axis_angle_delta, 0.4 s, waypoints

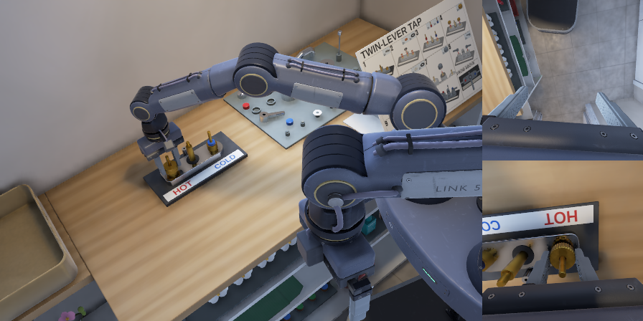R 581 -537 60, 0 0 -100, 97 25 0, 39. L 427 127 382, 0 0 -100, 0 100 0, 110. Base. Camera 591 428 974, -15 -69 -71, -93 35 -14

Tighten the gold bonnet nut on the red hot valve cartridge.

right position: 0.0 0.0 0.1; rotation: -0.01 -0.01 -1.00 24.5; gripper: 3.0
left position: 0.0 0.0 0.0
base: 0.0 0.0 0.0
